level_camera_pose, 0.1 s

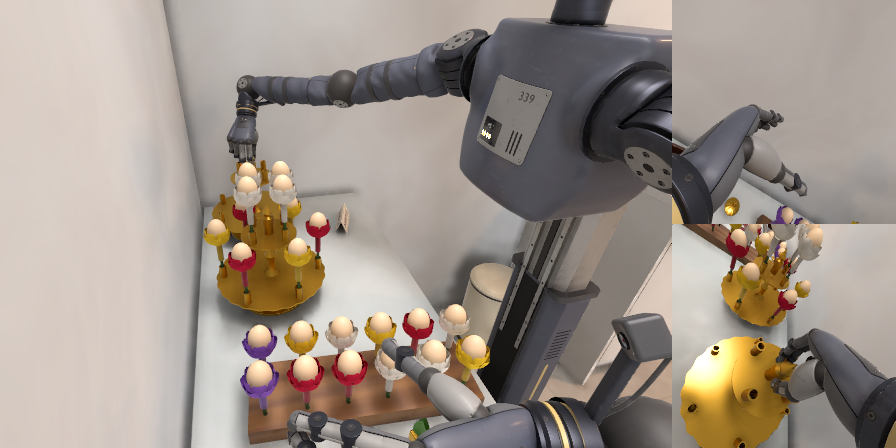R -244 459 1059, 1 100 0, -9 0 -100, 23, tips 15 27 125, 24 65 126, 7 65 126, -10 40 65, -21 39 59. L 23 284 197, -74 16 65, 67 10 74, 96, tips 15 12 123, 21 -106 124, 4 -106 125, -13 -107 122, -28 -104 102. Base. Camera 691, 2 53 85, 100 -3 0
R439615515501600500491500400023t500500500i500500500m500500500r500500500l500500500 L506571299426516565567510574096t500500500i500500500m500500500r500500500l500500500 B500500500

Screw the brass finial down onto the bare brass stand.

R439615515501600500491500400007t500513497i499493499m500497498r500500497l500500498
